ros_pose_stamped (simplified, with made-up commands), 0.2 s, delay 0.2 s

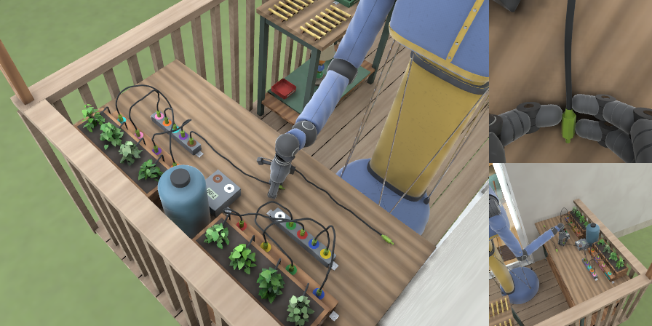R 682 -193 823, 5 -9 -99, -88 -47 0, 12, tips 0 -21 158, 15 10 160, -15 17 159. Base. Camera 1377 342 2195, -41 -41 -81, -70 71 0
pose: {position: {x: 0.6821, y: -0.1927, z: 0.8230}, orientation: {x: 0.857, y: -0.513, z: 0.044, w: 0.028}}
gripper: {position: 0.0117}
thumb: {thumb_x: 0.0000, thumb_y: -0.0208, thumb_z: 0.1583}
index: {index_x: 0.0152, index_y: 0.0101, index_z: 0.1602}
middle: {middle_x: -0.0152, middle_y: 0.0168, middle_z: 0.1590}
base: {forward: 0.0000, left: 0.0000, turn_left: 0.000}

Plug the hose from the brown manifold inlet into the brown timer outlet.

pose: {position: {x: 0.6819, y: -0.1928, z: 0.8228}, orientation: {x: 0.857, y: -0.513, z: 0.044, w: 0.028}}
gripper: {position: 0.0051}
thumb: {thumb_x: 0.0000, thumb_y: -0.0161, thumb_z: 0.1575}
index: {index_x: 0.0152, index_y: 0.0050, index_z: 0.1587}
middle: {middle_x: -0.0152, middle_y: 0.0148, middle_z: 0.1592}
